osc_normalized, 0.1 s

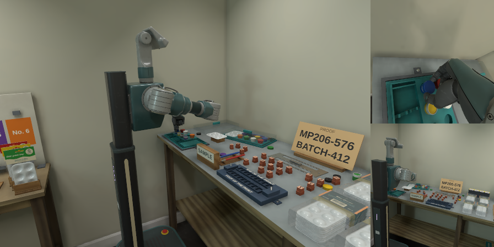R 341 332 45, 0 0 -100, 64 77 0, 17, tips 15 25 124, 15 69 126, 6 44 66, -10 41 59, -21 40 54. Base. Camera -270 -1091 488, 42 87 -25, 90 -44 -4

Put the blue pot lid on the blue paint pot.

[0.000, 0.000, 0.000, 0.000, 0.000, 0.000, 0.98, 0.000, 0.000, 0.000, 0.000, 0.000, 0.000, 0.000, 0.000, 0.000, 0.000, 0.000, 0.000, 0.000, 0.000, 0.000, 0.000, 0.000, 0.000]
